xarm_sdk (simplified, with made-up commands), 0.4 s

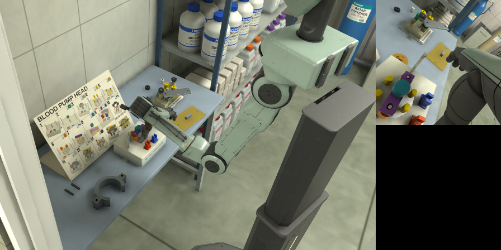R 544 54 127, 0 -2 -100, 27 -96 2, 115, tips 20 -43 126, 27 155 127, 5 155 127, -16 155 124. Base. Camera -351 810 1257, 50 -54 -68, -66 -74 10
arm.set_servo_cartesian([543.8, 54.2, 126.6, 179.1, 0.3, 15.4])
arm.set_gripper_position(850)
arm.move_thumb(19.7, -43.4, 126.2)
arm.move_index(27.4, 154.8, 126.6)
arm.move_middle(5.2, 155.0, 127.5)
arm.move_ring(-16.3, 155.0, 123.6)
base.move(0.0, 0.0, 0.0)

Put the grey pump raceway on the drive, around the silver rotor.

arm.set_servo_cartesian([540.8, 62.1, 169.9, 179.1, 0.3, 26.0])
arm.move_thumb(19.6, -27.7, 139.2)
arm.move_index(27.3, 138.6, 140.8)
arm.move_middle(5.3, 139.1, 141.8)
arm.move_ring(-16.2, 137.9, 138.3)
